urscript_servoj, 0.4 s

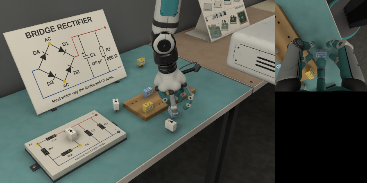R joints -18 55 119 -32 17 -49, 406 72 54, -10 -20 -97, -17 97 -18, 45, tips 0 -37 146, 35 -11 147, 21 27 147, 12 -17 93, -33 -11 147. Torso joints 863. Camera -124 735 632, 62 -58 -53, -67 -74 1
servoj([-0.3155, 0.9653, 2.0813, -0.5605, 0.2988, -0.8599])
rq_move(182)
set_thumb([0.000, -0.037, 0.146])
set_index([0.035, -0.011, 0.147])
set_middle([0.021, 0.027, 0.147])
set_ring([0.012, -0.017, 0.093])
set_little([-0.033, -0.011, 0.147])
set_torso([0.863])

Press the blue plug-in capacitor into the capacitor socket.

servoj([-0.3169, 0.9945, 2.0717, -0.6278, 0.2761, -0.7886])
rq_move(181)
set_thumb([0.000, -0.036, 0.146])
set_index([0.036, -0.011, 0.147])
set_middle([0.022, 0.027, 0.147])
